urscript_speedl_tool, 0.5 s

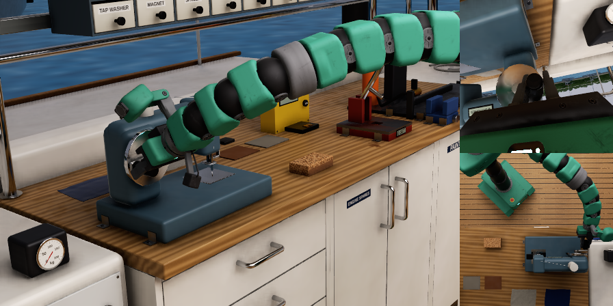R -191 423 1312, -60 60 53, -66 -1 -75, 26. Camera 1471, -1 29 96, 100 5 0

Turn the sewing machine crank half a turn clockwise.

speedl(in_tool([0.003, -0.002, 0.002, 0.00, 0.01, 0.01]), a=5)
rq_move(207)
